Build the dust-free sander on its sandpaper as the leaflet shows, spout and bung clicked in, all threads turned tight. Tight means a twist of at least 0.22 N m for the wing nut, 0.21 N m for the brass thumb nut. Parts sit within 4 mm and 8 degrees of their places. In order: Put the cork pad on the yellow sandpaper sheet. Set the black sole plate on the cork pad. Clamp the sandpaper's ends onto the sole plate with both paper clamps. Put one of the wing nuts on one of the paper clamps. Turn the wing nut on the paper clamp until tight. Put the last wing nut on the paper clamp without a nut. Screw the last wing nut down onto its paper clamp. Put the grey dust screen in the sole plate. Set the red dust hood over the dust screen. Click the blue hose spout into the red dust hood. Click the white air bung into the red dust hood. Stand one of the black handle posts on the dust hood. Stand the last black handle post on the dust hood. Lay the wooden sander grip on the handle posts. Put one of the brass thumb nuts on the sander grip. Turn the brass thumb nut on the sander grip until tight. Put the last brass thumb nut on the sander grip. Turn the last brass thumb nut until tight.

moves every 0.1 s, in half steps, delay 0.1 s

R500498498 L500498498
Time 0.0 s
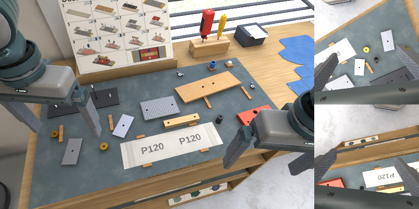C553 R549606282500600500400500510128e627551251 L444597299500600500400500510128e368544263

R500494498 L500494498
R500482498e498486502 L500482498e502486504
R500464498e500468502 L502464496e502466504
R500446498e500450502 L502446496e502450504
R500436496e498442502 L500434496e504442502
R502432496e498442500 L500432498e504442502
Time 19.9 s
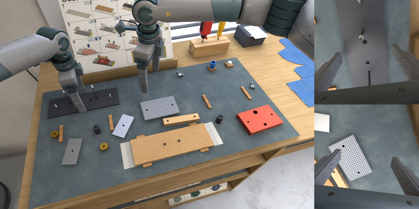C553 R488630372500600500532500595110e571555354 L418651366500600500472500596110e393564287

hold
hold
hold
hold
L504504499
L504512499
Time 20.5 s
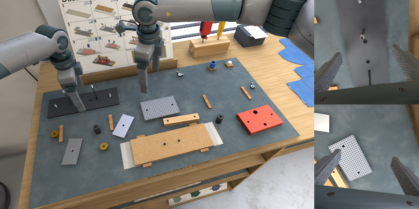C553 R488630372500600500532500595110e571555354 L418650366500600500472500596110e392563287

L504518499500498500500
L502518499
L502512499
hold
hold
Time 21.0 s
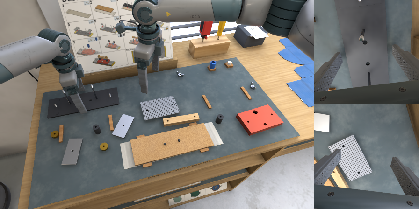C553 R488630372500600500532500595110e571555354 L419654366500600500472500596110e393565288

hold
L502498499502500501472
hold
hold
hold
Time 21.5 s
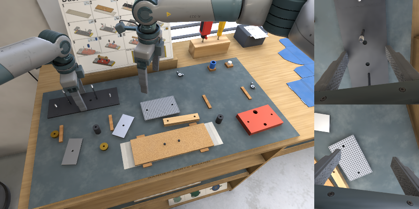C553 R488630372500600500532500595110e571555354 L419654366500600500472500596082e393565287

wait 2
L502496499498500499528
L502496499498502499500
L505498497500504500500
L507502498500506500500
L505506497500506500500
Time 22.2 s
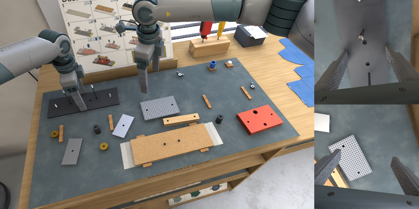C553 R488630372500600500532500595110e571555354 L419654366500600500473500596093e393565288

L505510497
L502508499
hold
L502500499
hold
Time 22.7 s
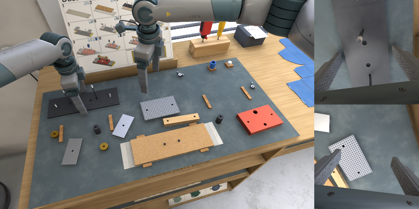C553 R488630372500600500532500595110e571555354 L419656366500600500475500597110e394566288

L503498497500500500472
hold
hold
L502496499
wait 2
R510498509 L502484499
R518498526 L505470497
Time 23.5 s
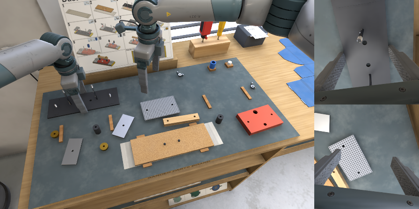C553 R488630372500600500532500595110e571555354 L419656366500600500475500597093e394566288

R536498556 L514442494
R550498580 L531426486e495458503
R563498596e520500503 L569434467
R564498599 L608458449
R552496581 L637478434
